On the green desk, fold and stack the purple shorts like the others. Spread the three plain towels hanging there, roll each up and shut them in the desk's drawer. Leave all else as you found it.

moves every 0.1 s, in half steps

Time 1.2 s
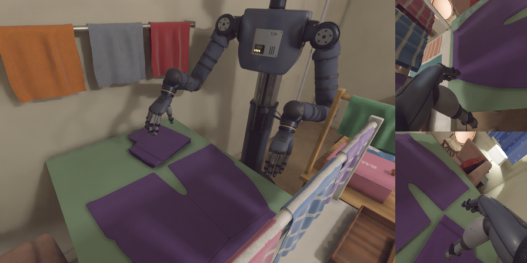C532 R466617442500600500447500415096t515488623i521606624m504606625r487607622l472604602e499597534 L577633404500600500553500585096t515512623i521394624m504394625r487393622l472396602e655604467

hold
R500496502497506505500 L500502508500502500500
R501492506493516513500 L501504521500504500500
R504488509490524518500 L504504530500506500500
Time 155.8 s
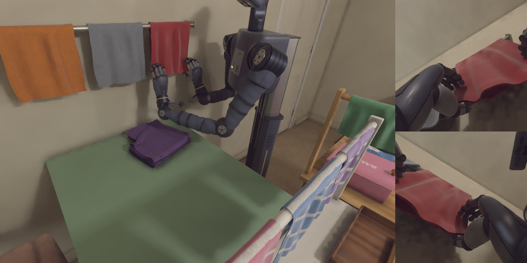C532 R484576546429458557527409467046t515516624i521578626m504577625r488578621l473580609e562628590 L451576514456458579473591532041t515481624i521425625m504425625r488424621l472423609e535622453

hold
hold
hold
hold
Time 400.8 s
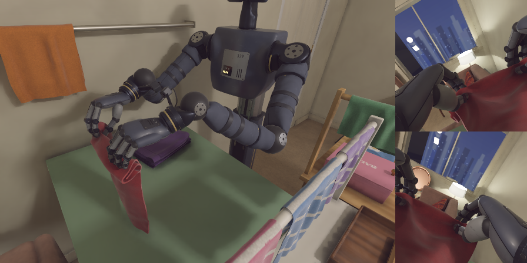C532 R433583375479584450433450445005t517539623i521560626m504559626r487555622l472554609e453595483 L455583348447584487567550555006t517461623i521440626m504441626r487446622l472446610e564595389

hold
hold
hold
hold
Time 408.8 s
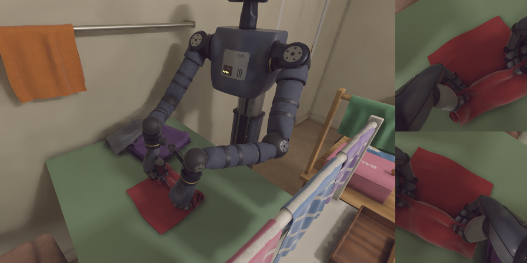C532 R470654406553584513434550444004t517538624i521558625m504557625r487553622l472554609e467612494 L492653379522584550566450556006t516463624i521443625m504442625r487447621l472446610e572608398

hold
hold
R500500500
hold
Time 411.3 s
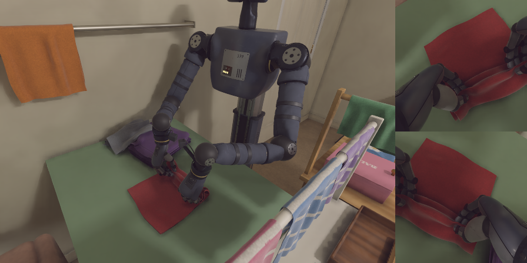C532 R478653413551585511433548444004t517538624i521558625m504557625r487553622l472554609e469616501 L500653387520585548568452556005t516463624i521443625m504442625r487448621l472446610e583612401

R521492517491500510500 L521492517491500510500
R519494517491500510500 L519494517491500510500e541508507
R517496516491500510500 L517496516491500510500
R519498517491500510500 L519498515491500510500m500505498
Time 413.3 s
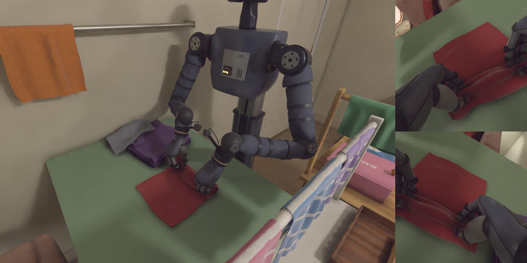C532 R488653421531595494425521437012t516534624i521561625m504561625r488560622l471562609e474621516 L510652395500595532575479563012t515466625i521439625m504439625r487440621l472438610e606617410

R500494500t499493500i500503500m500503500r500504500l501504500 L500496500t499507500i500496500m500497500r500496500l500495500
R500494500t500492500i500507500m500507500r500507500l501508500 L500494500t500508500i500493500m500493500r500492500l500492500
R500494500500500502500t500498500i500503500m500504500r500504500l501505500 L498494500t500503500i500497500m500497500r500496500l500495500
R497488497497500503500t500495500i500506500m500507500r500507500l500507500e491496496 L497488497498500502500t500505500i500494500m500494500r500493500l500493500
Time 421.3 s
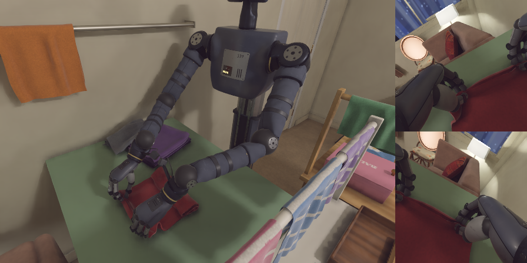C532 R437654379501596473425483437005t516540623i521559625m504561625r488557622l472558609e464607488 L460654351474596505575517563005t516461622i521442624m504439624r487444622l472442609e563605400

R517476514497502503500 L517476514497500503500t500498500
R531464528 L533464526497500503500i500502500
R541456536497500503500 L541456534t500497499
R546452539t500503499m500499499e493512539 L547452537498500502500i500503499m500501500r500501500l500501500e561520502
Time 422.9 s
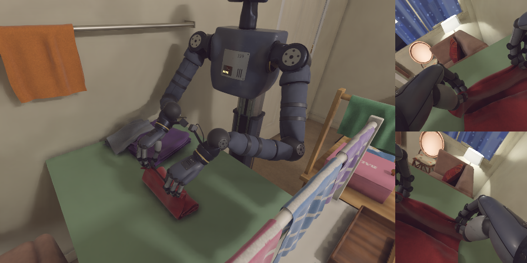C532 R460632398498596471425479438002t515542623i521558625m505559625r488555622l472557609e465614504 L483632370471596503575521562003t516460624i521444625m504441626r487447622l472445609e590614403

R502498500t500503499
Ri500497499 Li499504499l500501500
hold
hold
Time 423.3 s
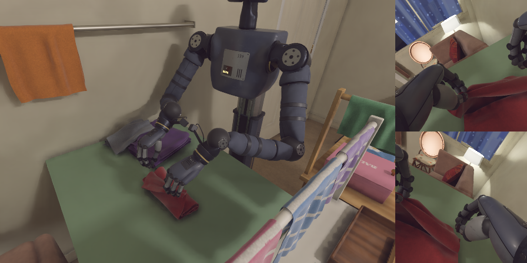C532 R460632398498596471425479438000t515544622i521556624m505559625r488554622l472556609e465614504 L483632370471596503575521562002t516460624i520445625m504441625r487448622l473446609e590614403

Rt500503499i500498500 Lt500494498m500503499
Rt500498502i500499501m499497501r500496500l500495500 Li500503499
Ri500498501l500497500
Rt500499502i500496501m500496501r500497500
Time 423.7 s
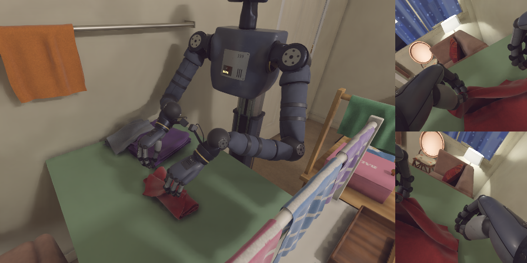C532 R460632398498596471425479438000t515542624i521555626m504556626r488551622l472553609e465614504 L483632370471596503575521562002t515460624i521445625m504441625r487448622l472446609e590614403

Rt500501501i500495500m500494500
Rt500503499i500497499m500498499
R501504494503500497500t500502499i500499499m500500499r500501500
R502510482510500490500t500499499i500503499m500504499r500504500l500503500 L498500498
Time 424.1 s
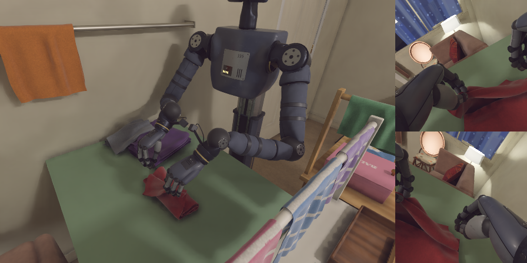C532 R460633397500596473424482437000t515542624i521554626m504553625r488551622l472553609e465614503 L483632370471596503575521562002t515460624i521445625m504441625r487448622l472446609e590614403

R501512476516500485500t500493500i500506500m500506500r500508500l499507500e495484460 L497500495
R501514476516500483500t500489500i500509500m500508500r500511500l500508500 L497502493
R501516478516500483500t500491500i500506500m500506501r500508500l501507500 L497502495
R503518480517500481500t500491500i500507500m500508501r500509500l500508500 L497502495
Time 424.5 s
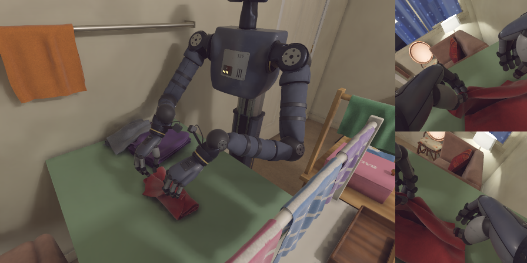C532 R461636392512598485423500436014t515532624i521562625m504562625r488562622l472562609e465611494 L482632369471596503575521562002t515460624i521445625m504441625r487448622l472446609e590614403

R504518484516500483500t500494500i500506500l500508500 L497502495
R501518486516500483500t500492500i500508500m500508500r500508500l500509500 L497502495
R501520486516500483500t500494500l501507500 L497502495
R500522490516500483500t500492500i500507500m500507500r500507500l500508500 L497502495
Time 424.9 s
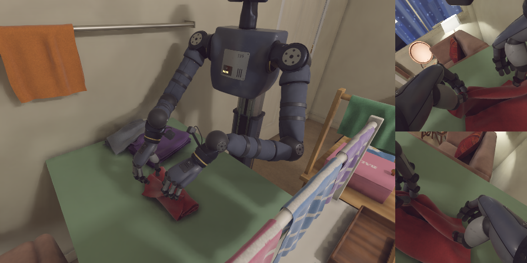C532 R462641389526597498425519437031t515524624i521570625m504570625r488571622l473573609e466608486 L482633368471596503575521562002t515460624i521445625m504441625r487448622l472446609e589614402

R502524492513500487500i500505500m500505500r500505500 L497502495
R503526497509500490500t500495500i500505500m500505500r500505500l500504500 L497502495
R504530499506500493500t500496500i500504500m500504500r500504500l500504500 L497502497
R502532500505500495500 L497502497
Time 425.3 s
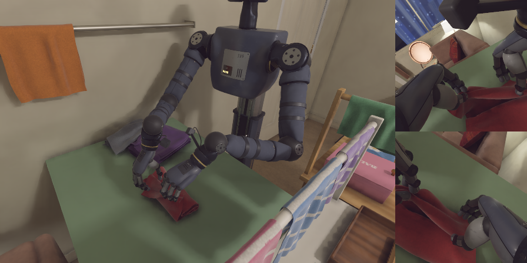C532 R463647389533594505426529439043t515518624i521576625m504576626r487577622l472579609e468606482 L481633367471596503575521562002t515460624i521445625m504441625r487448622l472446609e588613402

R504534501506500493500t500496500i500503500m500503500r500503500l500503500 L497502495
R504532501506500493500 L497504495
R504528501506500493500t500497500i500503500m500503500r500503500l500503500 L495504495
R502520500506500493500 L493504494
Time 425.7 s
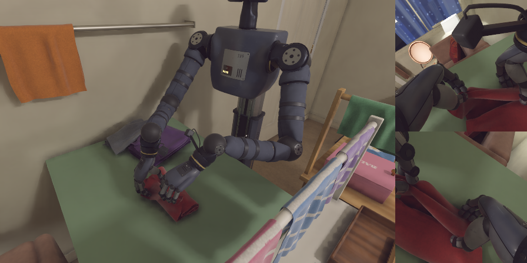C532 R464654389538592509428536440050t514514624i521579625m504580626r487580622l472582610e469606481 L480634366471596503575521562002t515460624i521445625m504441625r487448622l472446609e587613402

R496514499502500498500t501498500 L488508491
R487508495497500505500 L482514488
R473504492494500509500i500501500m500502500r500501500 L475522484
R460504489492500508500 L468530480
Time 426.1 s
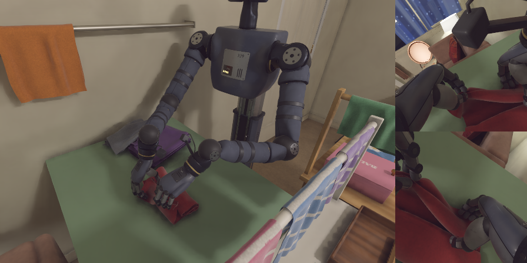C532 R459655388535594507427531439052t515513624i521580625m504580625r488580622l472583609e469606480 L475638363471596503575521562002t515460624i521445625m504442625r487448622l472446609e584612401

R452504485492500508500m500503500r500502500 L464534477
R451504483492500508500 L466534478t500493498i500504499
R451502483492500508500 L467534476500498500500t501492497m500503499
R450502485491500510500r500502500 L467534472500498498500t501490496i500505498m500504498
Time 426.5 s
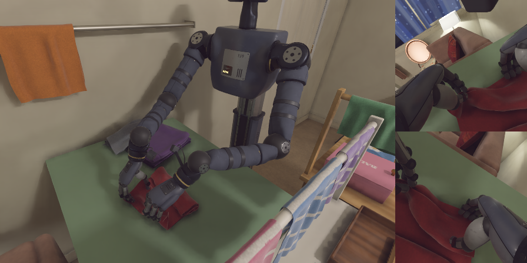C532 R448656384529596501426523437053t515513624i521581625m504581625r488581621l472583609e466603479 L467646357471596503575520563001t516459624i521445625m504441625r487448622l472446609e575610401

R448504484491500510500 L467530472500500498500t501488495i500506497m500505498r500501500l500501500
R448504484492502508500 L469530474502500498500t501487495i500507497
R456504486492500508500 L474528478502500498500t501488495i499505498m501506498
R470504489491500510500 L479520483500500498500
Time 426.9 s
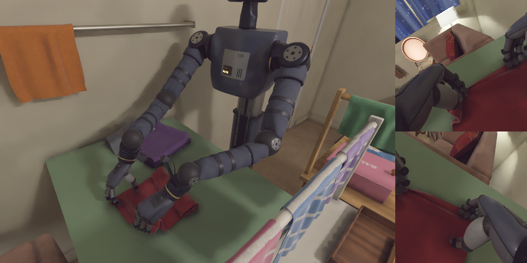C532 R437656380522598495424514436053t515513624i521581625m504581625r488582621l472583609e465600477 L461653352473596505576518563000t516456622i521448624m504442625r487449622l472447609e565606399

R481504496491500510500 L488514489
R494506501489500512500 Lt500491497i500504499m500505498
R502506502489502514500e499518524 L502502500t500496499i500502500m500503499
R505506503489502514500m500501501 L502502500t499497499i500501500
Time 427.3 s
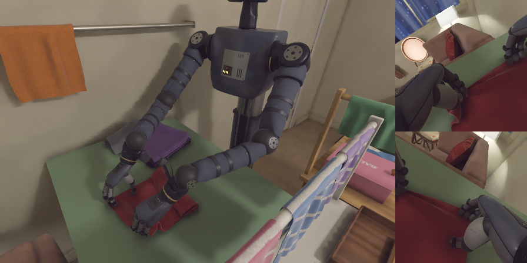C532 R436657380512598487423501436053t515513624i521581625m504582625r488582621l472583609e464603480 L460654351473596505576518563000t516457623i521447625m503442626r487449622l472447609e563605399

R503504503491500510500 L500502498
Rr500499500
hold
Rt499500500 L500500500500500498500
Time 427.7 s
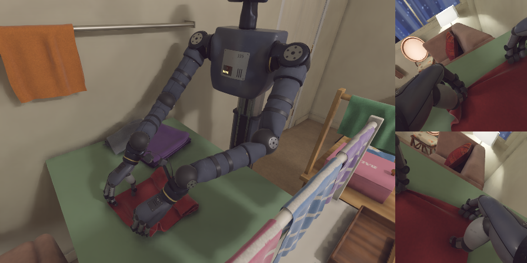C532 R436658380509598485423497436053t515513624i521581625m504582626r488582621l472583609e465605483 L460654351474596505576518563000t516457623i521447625m504442626r487449622l472447609e563604399

hold
Rm499500500
R502502500t500501500i500499500m500498499r500499500l500499500
R504502501498500502500
R504502501t500505500i500497500r500494500l500495500
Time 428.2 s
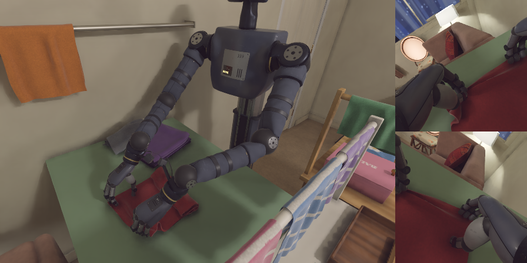C532 R436658380508598484423496436052t515513624i521580625m504580625r488581621l472582610e465605483 L460654351474596505576517563000t516457623i521447625m504442626r487449622l472447609e562604399

R504502501498500502500t501516498i500492499m500496499
R504502501t502526495i499487498m500493499r500495500l500496500
R503502503499500504500t502527493i499486498m500491499r500496500l500496500
R505502503497500503500t502520494i500488498m500491499r500494500l500494500
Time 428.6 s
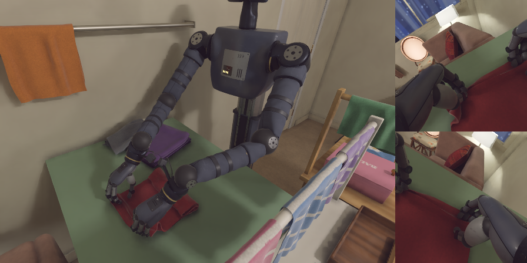C532 R437658380506598483423494436018t517537620i520568624m504574624r488575621l472577610e465606484 L460654351474596505576517563000t516457623i521446625m504442626r487449622l472447609e562604399

R505500503497500503500t498484505i501505502m500499502r500498500l500498500
R505498503497500503500t498482506i501506502r500496500l500497500
R505500503497500503500t498483505m500500501r500498500l501499500
R505502503497500503500t500497501m500499500r500494500l501494500
